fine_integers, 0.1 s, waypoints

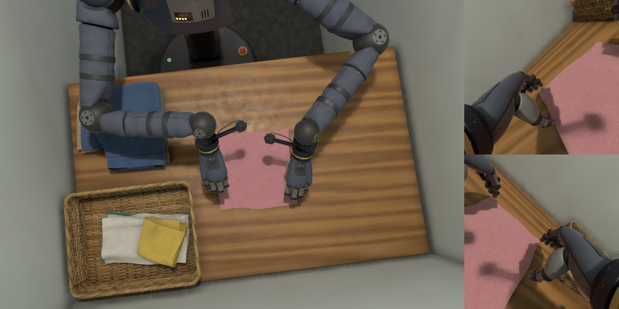R 567 19 108, 9 1 -100, 99 10 9, 75, tips 15 2 125, 21 92 126, 4 92 126, -13 93 122, -28 94 108. L 618 235 67, 13 -2 -99, -97 19 -14, 80, tips 15 1 125, 21 -94 126, 3 -94 125, -13 -95 122, -27 -94 107. Base. Camera 617 47 1169, -9 1 -100, 13 99 0
56664,1850,10790,20614,22834,1037,7460,1454,223,12452,2127,9168,12573,408,9199,12570,-1263,9251,12165,-2767,9386,10751,61811,23537,6685,-19354,23539,-1556,7974,1477,55,12502,2140,-9412,12564,347,-9427,12549,-1283,-9485,12194,-2716,-9443,10722,0,0,0

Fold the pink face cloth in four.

56026,2499,6182,20930,22802,780,7921,1453,-26,12452,2128,9389,12574,407,9439,12571,-1261,9370,12165,-2748,9470,10725,58455,23544,5241,-19600,23899,-906,7915,1470,-91,12470,2136,-9391,12561,352,-9358,12550,-1280,-9443,12193,-2810,-9507,10646,-1,0,4
